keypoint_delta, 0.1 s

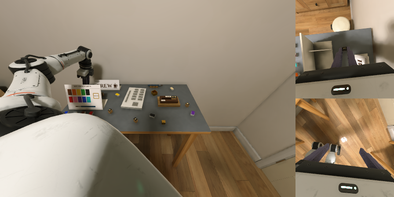R 396 315 -70, 0 100 0, 71 0 -71, 128. L -456 423 604, -34 94 -2, -4 0 100, 19. Head 45 41. Camera 1261, 0 66 75, 100 0 0

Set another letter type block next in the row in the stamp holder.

R500500500500500499500500499 L534466485508500501496500539
